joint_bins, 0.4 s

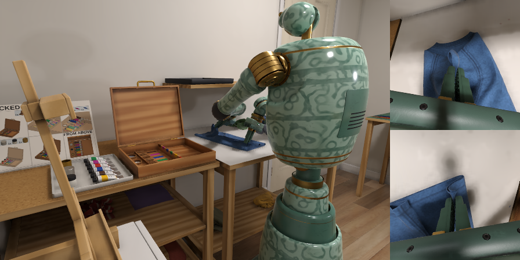R joints 83 23 -112 118 -145 61 -92, 342 19 43, 10 40 -91, -8 91 40, 5. L joints 61 1 -75 71 30 -90 74, 622 -8 74, 75 10 -65, -23 -89 -40, 4. Torso joints 332. Base. Camera -512 951 397, 80 -56 -23, -57 -82 0

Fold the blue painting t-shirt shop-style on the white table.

112 145 130 127 118 101 130 9 133 128 99 116 114 163 108 13 128 128 128 128
